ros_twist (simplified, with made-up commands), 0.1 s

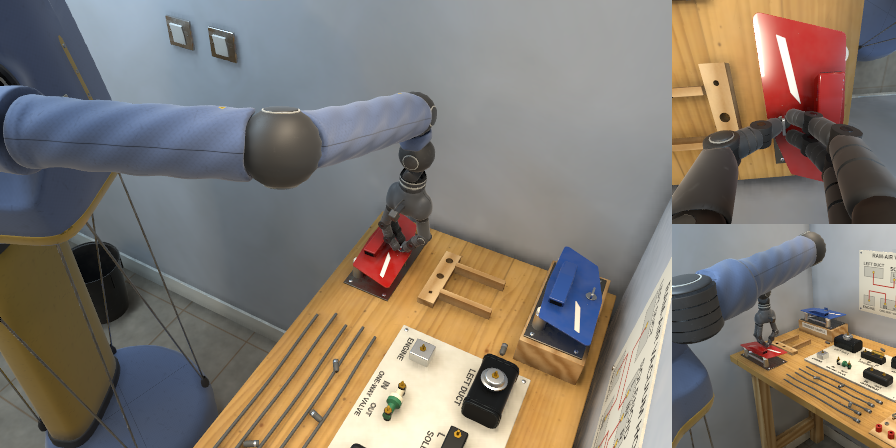R 847 67 82, -3 2 -100, -86 52 4, 4, tips 0 -13 176, 15 12 178, -15 14 178. Base. Camera 793 -991 1067, -8 74 -66, 99 11 0

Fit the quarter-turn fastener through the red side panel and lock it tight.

twist: {linear: {x: -0.006, y: -0.004, z: 0.096}, angular: {x: 0.00, y: 0.00, z: 0.00}}
gripper: {position: 0.026}
thumb: {thumb_x: 0.000, thumb_y: -0.117, thumb_z: 0.000}
index: {index_x: 0.000, index_y: 0.083, index_z: -0.001}
middle: {middle_x: 0.000, middle_y: 0.087, middle_z: -0.011}
cmd_vel: {linear: {x: 0.000, y: 0.000}, angular: {z: 0.00}}
